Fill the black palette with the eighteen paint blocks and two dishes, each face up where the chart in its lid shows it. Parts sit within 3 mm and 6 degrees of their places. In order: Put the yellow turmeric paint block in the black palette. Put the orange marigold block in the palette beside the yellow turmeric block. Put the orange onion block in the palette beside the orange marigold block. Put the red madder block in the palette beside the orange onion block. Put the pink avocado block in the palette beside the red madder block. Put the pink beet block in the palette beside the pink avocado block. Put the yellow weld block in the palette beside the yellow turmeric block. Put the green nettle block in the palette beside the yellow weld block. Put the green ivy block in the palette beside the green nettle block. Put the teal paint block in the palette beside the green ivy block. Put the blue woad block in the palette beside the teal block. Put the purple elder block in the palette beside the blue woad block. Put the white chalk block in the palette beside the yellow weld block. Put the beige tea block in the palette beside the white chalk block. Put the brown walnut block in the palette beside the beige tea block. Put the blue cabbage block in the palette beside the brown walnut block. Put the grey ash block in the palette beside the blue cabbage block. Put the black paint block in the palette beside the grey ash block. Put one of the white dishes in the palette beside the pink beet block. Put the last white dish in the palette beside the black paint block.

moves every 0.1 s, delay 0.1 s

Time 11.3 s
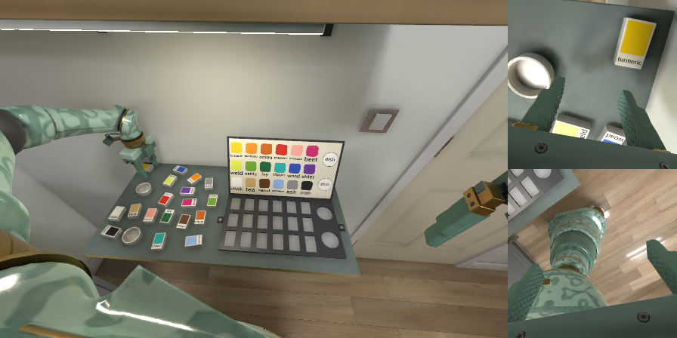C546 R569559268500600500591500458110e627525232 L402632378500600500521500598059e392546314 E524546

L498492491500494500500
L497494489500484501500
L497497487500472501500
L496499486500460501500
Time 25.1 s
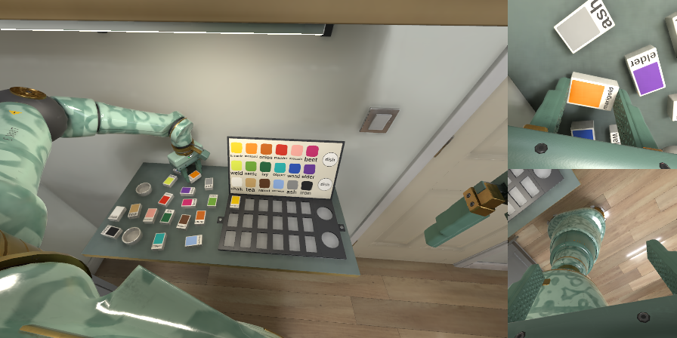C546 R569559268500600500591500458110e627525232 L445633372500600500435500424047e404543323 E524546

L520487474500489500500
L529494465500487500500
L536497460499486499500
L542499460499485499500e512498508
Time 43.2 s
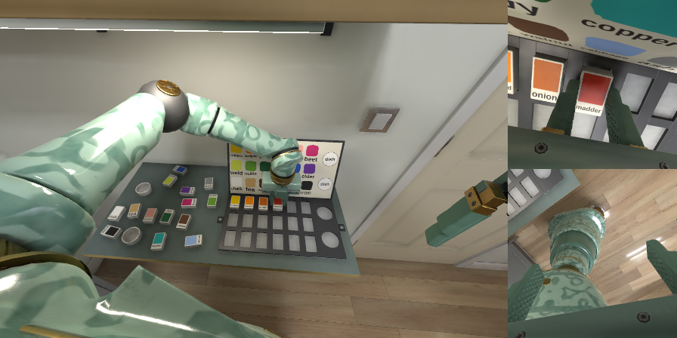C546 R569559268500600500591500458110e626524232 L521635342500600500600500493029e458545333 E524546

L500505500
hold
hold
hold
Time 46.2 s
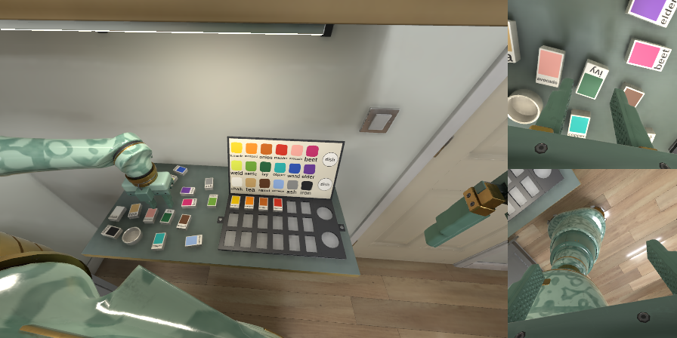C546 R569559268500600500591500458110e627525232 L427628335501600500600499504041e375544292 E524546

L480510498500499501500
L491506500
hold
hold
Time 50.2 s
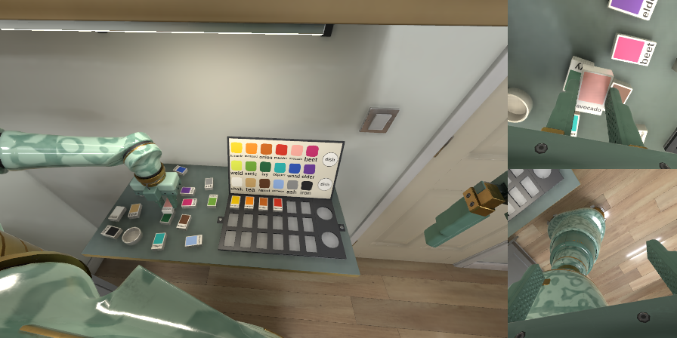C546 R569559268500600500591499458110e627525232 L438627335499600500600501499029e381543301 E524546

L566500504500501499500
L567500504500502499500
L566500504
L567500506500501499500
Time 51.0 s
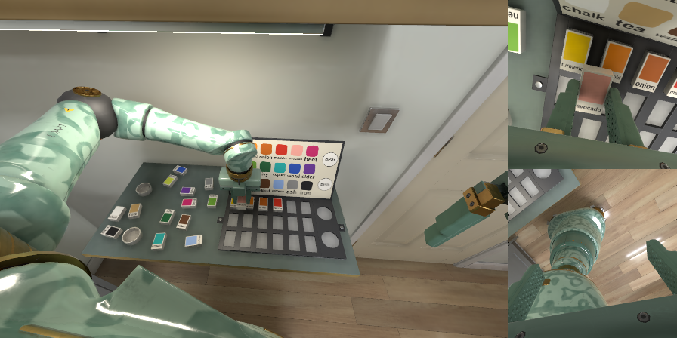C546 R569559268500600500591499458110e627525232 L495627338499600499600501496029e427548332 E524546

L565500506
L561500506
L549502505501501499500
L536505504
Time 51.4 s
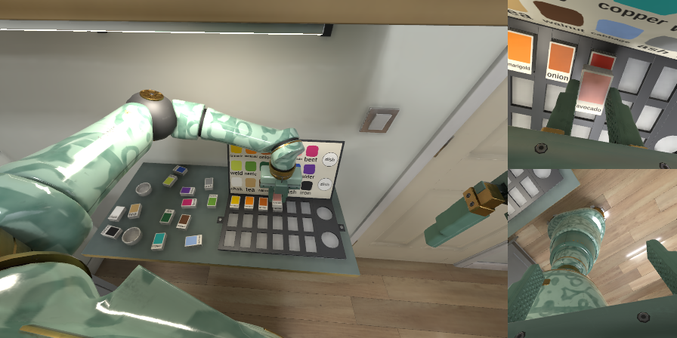C546 R569559268500600500591499458110e626524232 L522627340499600499600500494029e454550333 E524546

L521511503
L509516502
L501516502
L499511501
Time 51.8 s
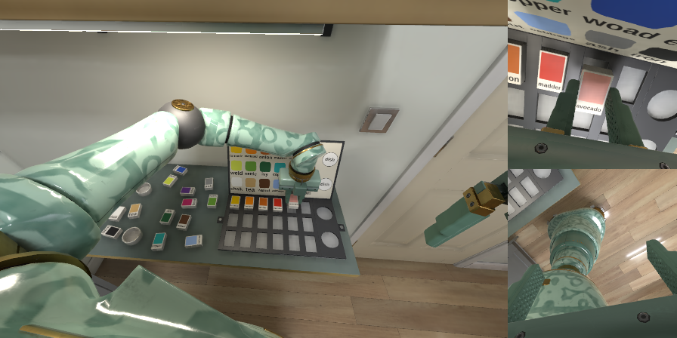C546 R569559268500600500591500458110e626525232 L533631340500600500600500493029e465554331 E524546

L499505500500501500500
hold
hold
hold
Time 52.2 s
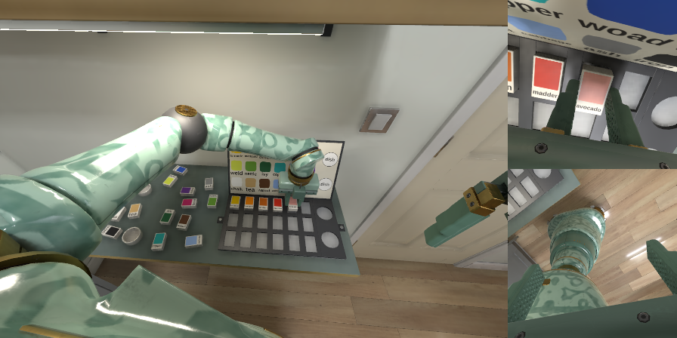C546 R569559268500600500591500458110e627525232 L533635341500600500600500493029e465556330 E524546

hold
hold
L499499501
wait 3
L500501498
L500503497
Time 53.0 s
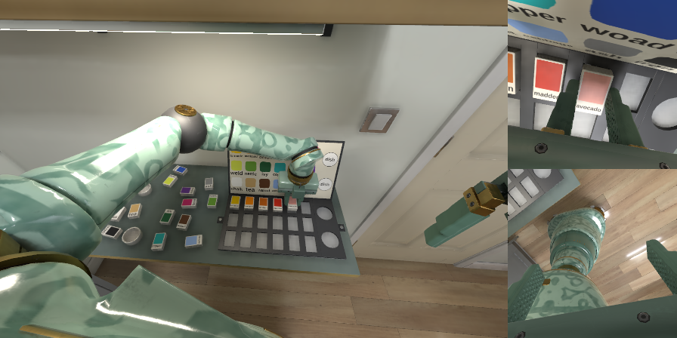C546 R569559268500600500591500458110e627525232 L533634341500600500600500493029e465555330 E524546

L500505498
L500506499
L500506500
L500504500
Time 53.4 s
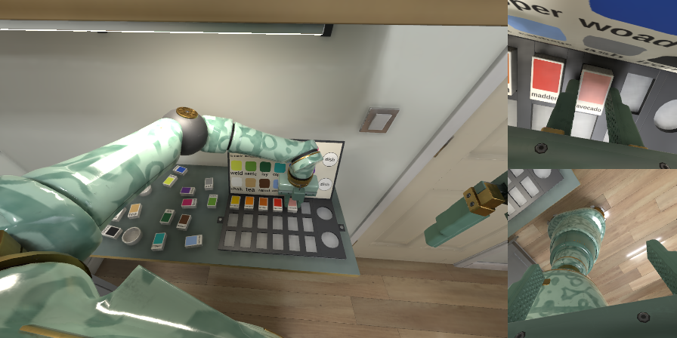C546 R569559268500600500591500458110e627525232 L533636340500600500600500493029e466557330 E524546

hold
hold
hold
L499500500500500500510
L499500499500500500507
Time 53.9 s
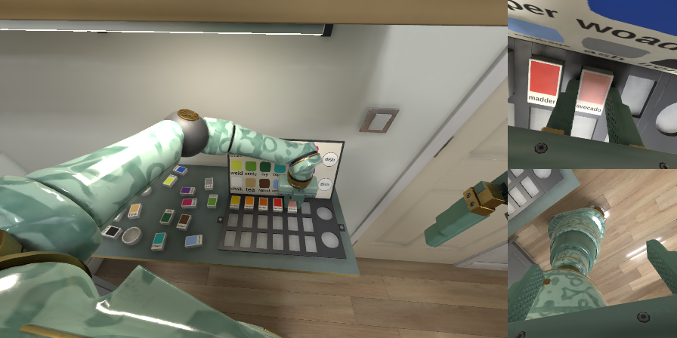C546 R569559268500600500591500458110e627525232 L533638340500600500600500493029e466557330 E524546

hold
hold
L500496500
L500489500
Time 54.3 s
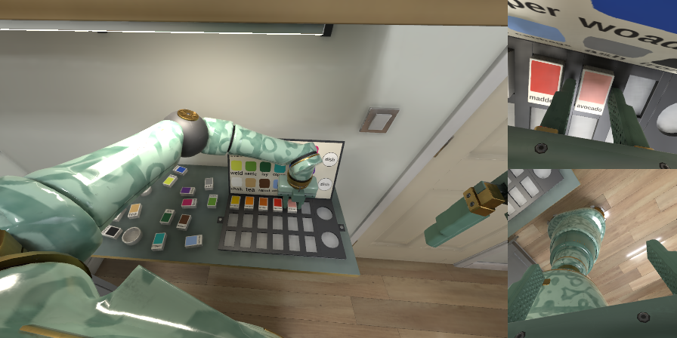C546 R569559268500600500591500458110e627525232 L533638340500600500600500493036e466557330 E524546

L496481500500497500500
L488475500500492500500
L476477501500485500505
L463485502500477500500e460495507
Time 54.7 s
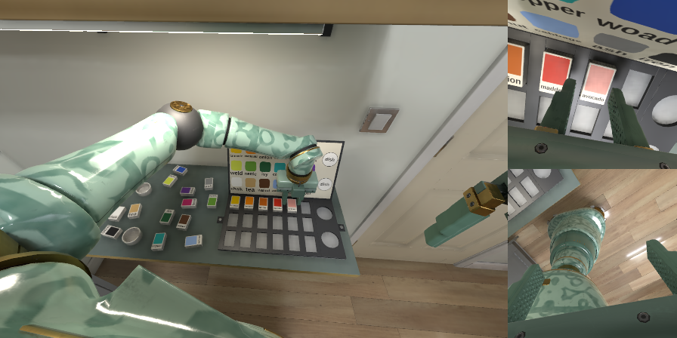C546 R569559268500600500591500458110e626525232 L531631340500600500600500498036e462553332 E524546

L451492502500472500500
L443498502499470500500
L439499502499469500500
L439500502500469501500
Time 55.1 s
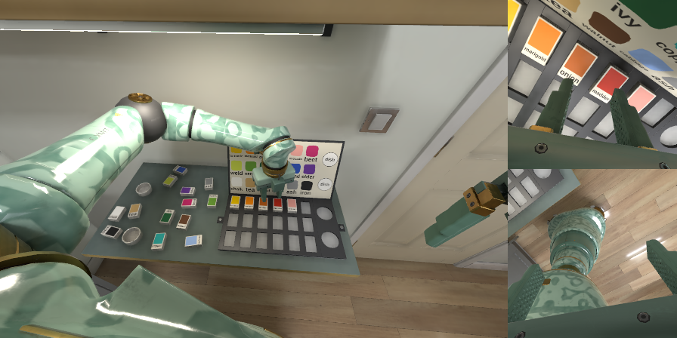C546 R569559268500600500591500458110e627525232 L512627342501600500594499535041e442551334 E524546

L439500502500469501500
L438500502499469501500
L438500503500469501500
L438499503500469501500
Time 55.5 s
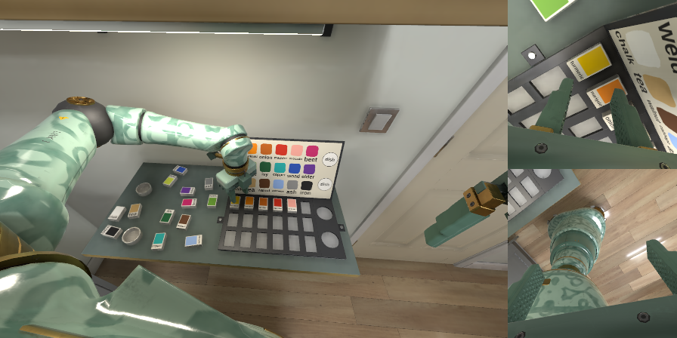C546 R569559268500600500591500458110e627525232 L486627343500600500569500573041e417551329 E524546

L439500502500469501500
L441501502500470500500
L446505502500471500500
L454510502499473501500
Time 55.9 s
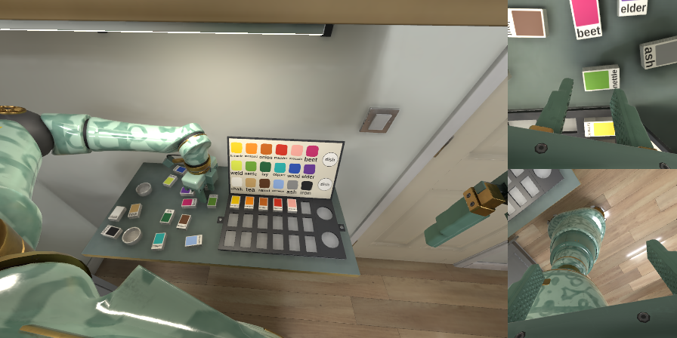C546 R569559268500600500591500458110e627525232 L460627345500600501529499596041e396549317 E524546

L468512501499479501500
L482511501500488501500
L492507500500495501500
hold
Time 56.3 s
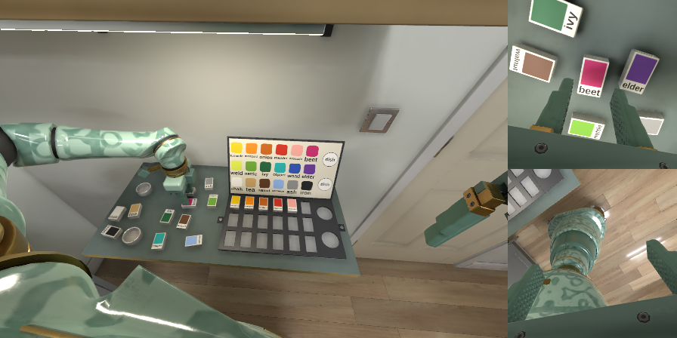C546 R569559268500600500591500458110e627525232 L445631346500600500499500600041e388549310 E524546

L499500499500500500500
hold
hold
L501500500
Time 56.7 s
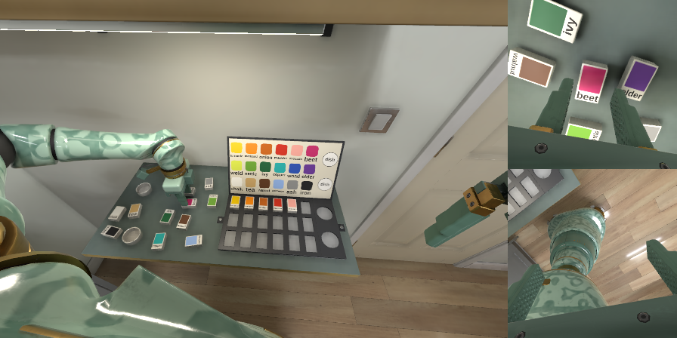C546 R569559268500600500591500458110e627525232 L444632346500600500497500600041e388549310 E524546

L501501500
L501506499
L501512498
L501515499
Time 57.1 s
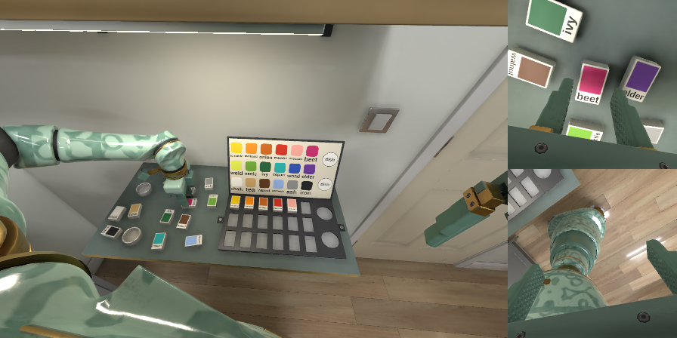C546 R569559268500600500591500458110e627525232 L445634345499600500498500600041e388550310 E524546

L501513500501500499500
L500509499
L500504499
hold
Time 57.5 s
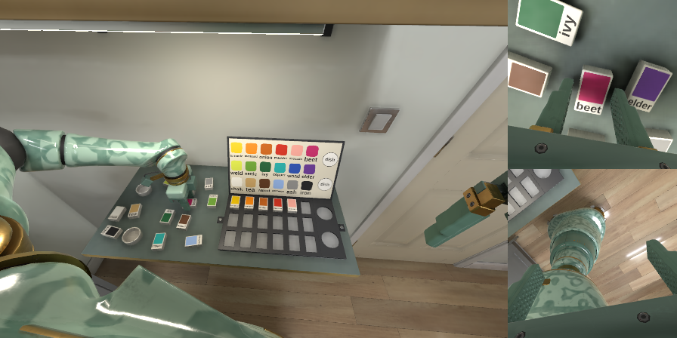C546 R569559268500600500591500458110e627525232 L445639345500600500498500600041e390552311 E524546

L500500500
L500500500500500500460
hold
hold
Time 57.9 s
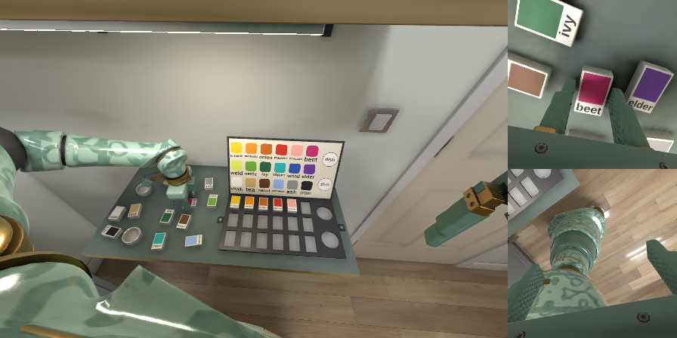C546 R569559268500600500591500458110e627525232 L445639345500600500498500600029e390552311 E524546

hold
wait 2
L500492500
L500484500
L504476500500503500500
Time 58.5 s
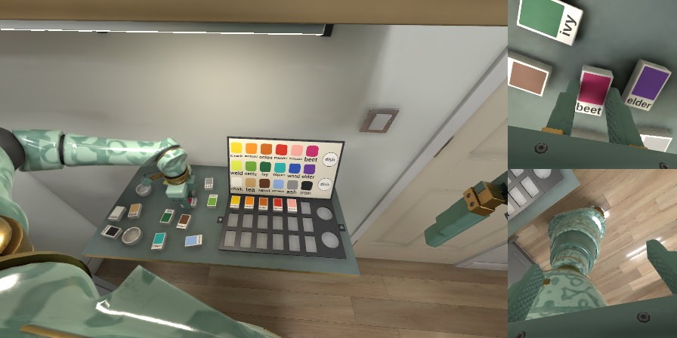C546 R569559268500600500591500458110e627525232 L445637345500600500498500600029e389552311 E524546

L510473500500507500500
L523477499500513500500
L537486498499520500500
L551493498500526500500
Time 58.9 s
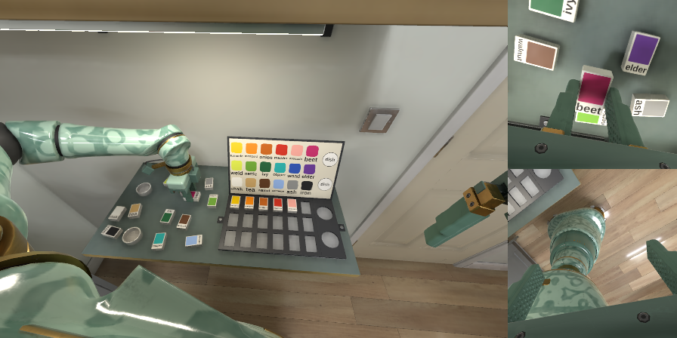C546 R569559268500600500591499458110e627525232 L452628345501600500512499599029e390549312 E524546

L560498498500528500500e543504533
L563500497500528500500
L564500497500529500500
L565499497500529499500
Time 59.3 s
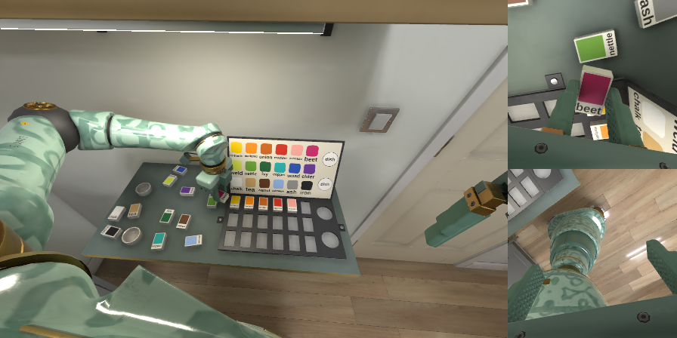C546 R569559268500600500591499458110e627524232 L477627343500600500551500586029e407551324 E524546

L564499497500529499500
L564500497500529499500
L564500497500529499500
L565500497501529499500
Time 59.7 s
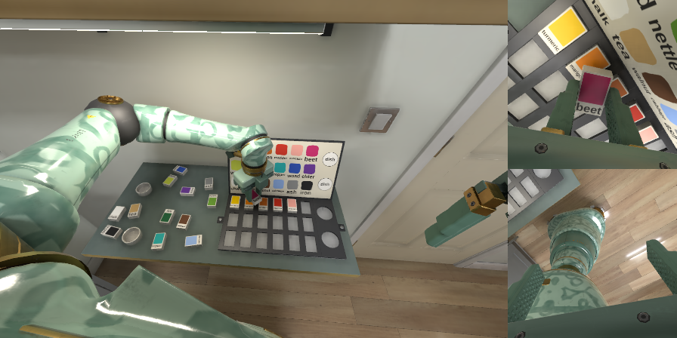C546 R569559268500600500591499458110e627524232 L504627342500600499582501557029e432552333 E524546

L564500497501528499500
L563500497500529499500
L560500498500528499500
L548501498501524499500
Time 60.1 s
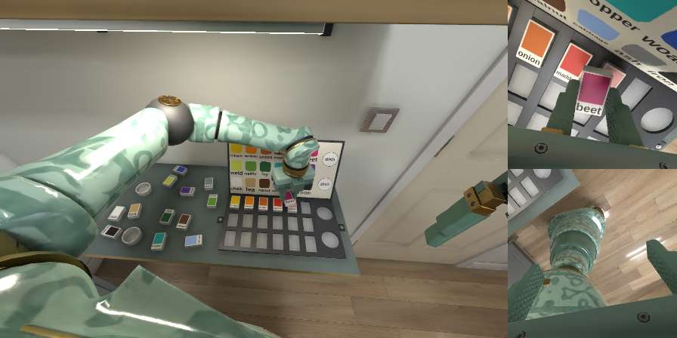C546 R569559268500600500591499458110e626524232 L531627340500600499598500518029e459552332 E524546

L536504499501520499500
L520511500500513499500
L509517500500506499500
L502517500
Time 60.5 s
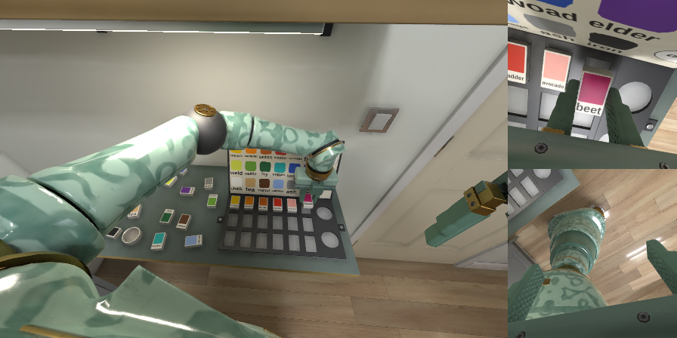C546 R569559268500600500591500458110e626524232 L544630340500600499600500493029e476553327 E524546

L500511500
L499505500
hold
hold
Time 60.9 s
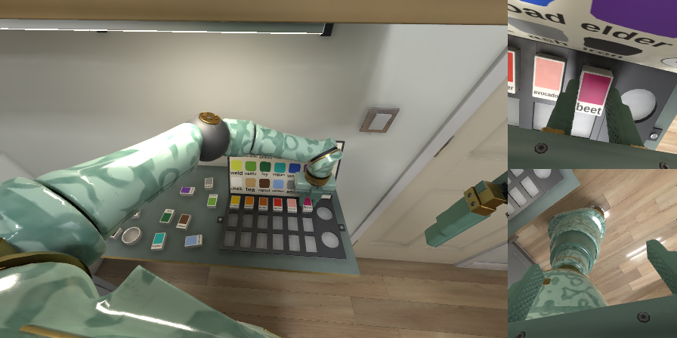C546 R569559268500600500591500458110e626524232 L545634340501600500600499493029e477557326 E524546

L499501499
L500503498499500501500
L500505498
L500506499
L500506500
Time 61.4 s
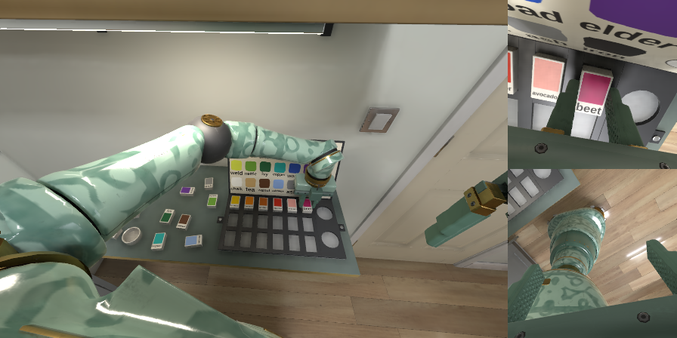C546 R569559268500600500591500458110e626524232 L545636339500600499600500493029e478558325 E524546

L500505500
hold
hold
L499501499500500500510
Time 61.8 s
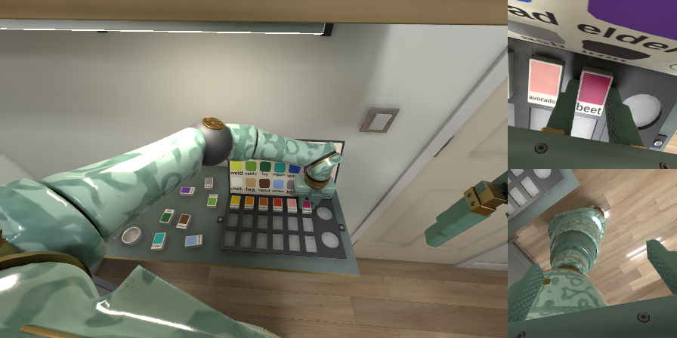C546 R569559268500600500591500458110e627524232 L545637340500600499600500493029e478559325 E524546

L499501499500500500507
hold
L500499500
L500498500
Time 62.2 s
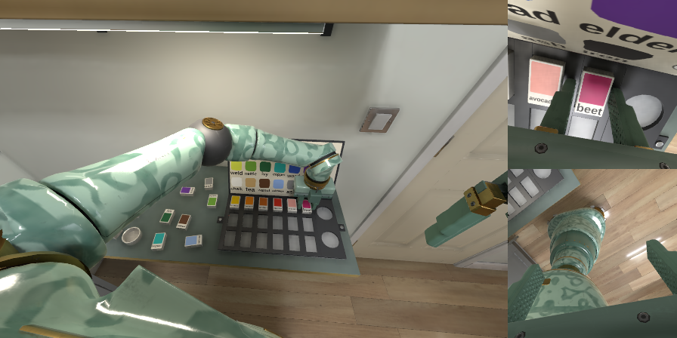C546 R569559268500600500591500458110e627524232 L545638339500600499600500493036e478559325 E524546

L500492500
L498485500
L492478499500497500500
L483474498500494500521
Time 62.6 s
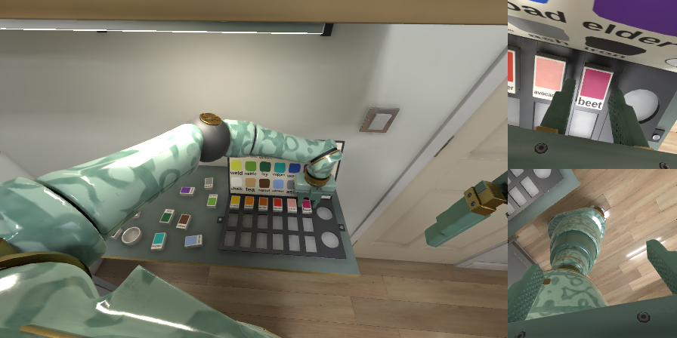C546 R569559268500600500591500458110e626524232 L544634339500600499600500493036e477557325 E524546

L469480497500490500500
L455489497500486500500e452494515
L444495498500483500500
L438499499499482500500
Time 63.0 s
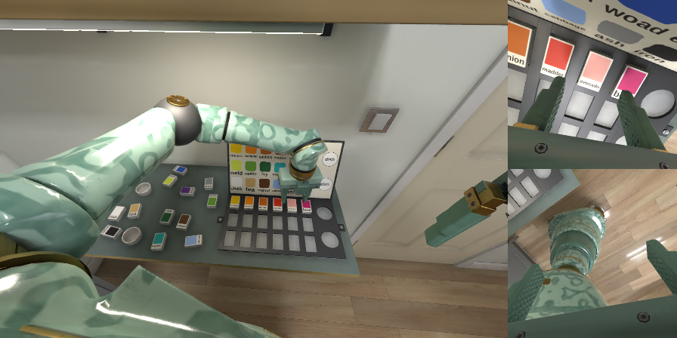C546 R569559268500600500591500458110e626524232 L530627339500600500600500510057e463551332 E524546

L437500502499483501500
L437500503499483501500
L436500506500482501500
L437500508500483501500
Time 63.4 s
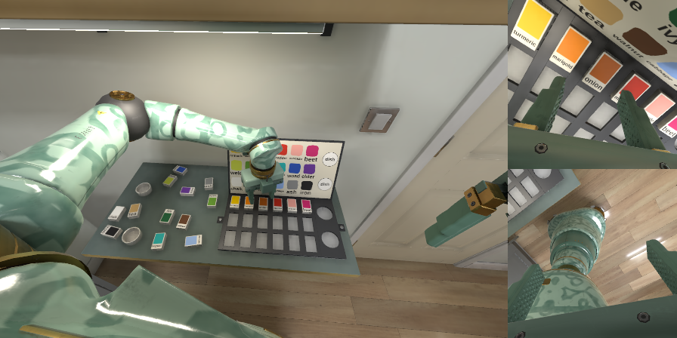C546 R569559268500600500591500458110e626524232 L504626340501600500594499535057e437550334 E524546

L437500511499483501500
L438500514499483501500
L439501516500483501500
L440501518500483501500
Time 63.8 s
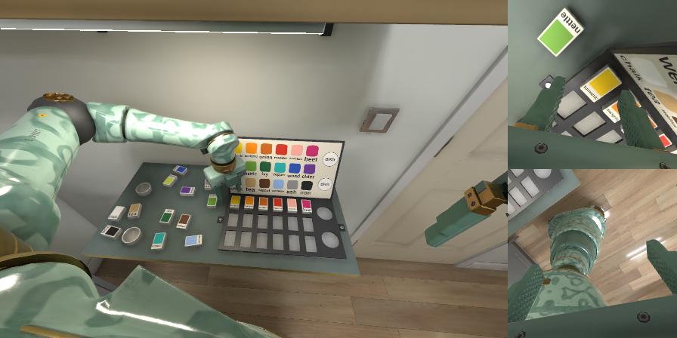C546 R569559268500600500591500458110e627525232 L478626346500600500582500557057e414548328 E524546

L440500519500483501500
L442499521500483501500
L442500524500483501500
L444500526500483501500
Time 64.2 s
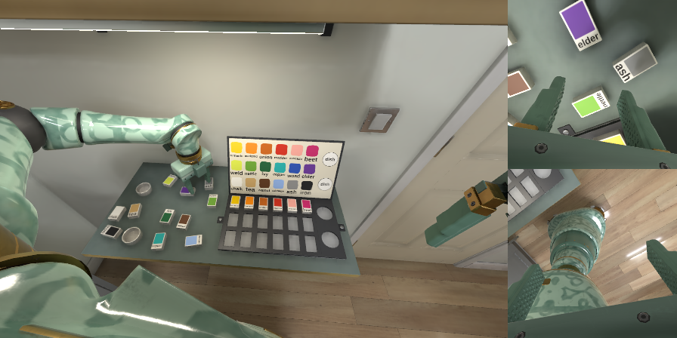C546 R569559268500600500591500458110e627524232 L452626355500600499565500576057e397547318 E524546

L444501527500483501500
L447502527500483500500
L454507525501484500500
L465511520501487501500
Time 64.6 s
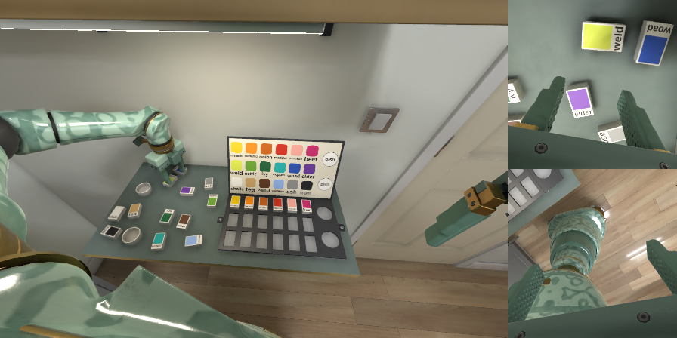C546 R569559268500600500591500458110e627524232 L429627366501600499544501590057e390546312 E524546

L478511512500491501500
L489509507500495501500
hold
L499501500
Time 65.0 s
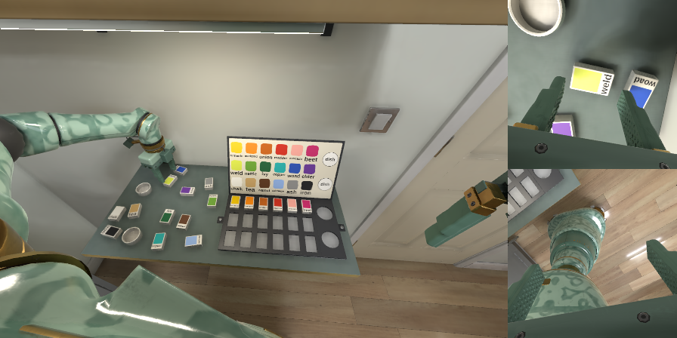C546 R569559268500600500591500458110e627524232 L421632371500600499534501594057e391548312 E524546

hold
hold
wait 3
L501500500
hold
